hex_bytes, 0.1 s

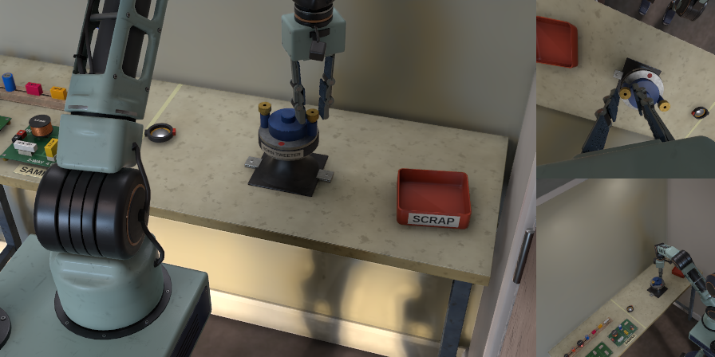R 60 786 1124, 0 100 0, -95 0 -30, 31. Base. Camera 944, -2 64 76, 100 2 0

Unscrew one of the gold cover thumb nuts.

8008008007F2803ABCC62800800800
